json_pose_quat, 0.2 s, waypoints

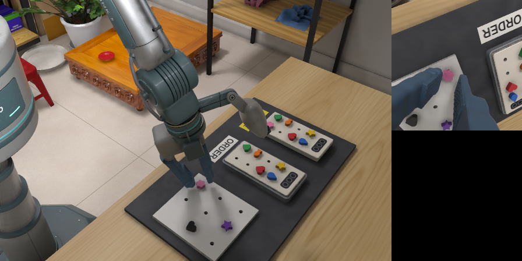R 645 77 52, 20 17 -97, 73 63 26, 23. Camera 885 -396 660, -35 64 -68, 88 48 0
{"arm": {"position": [0.645, 0.077, 0.052], "rotation": [0.056, 0.415, 0.900, 0.118], "gripper": 0.023}}

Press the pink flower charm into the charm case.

{"arm": {"position": [0.642, 0.073, 0.048], "rotation": [0.056, 0.419, 0.899, 0.115]}}
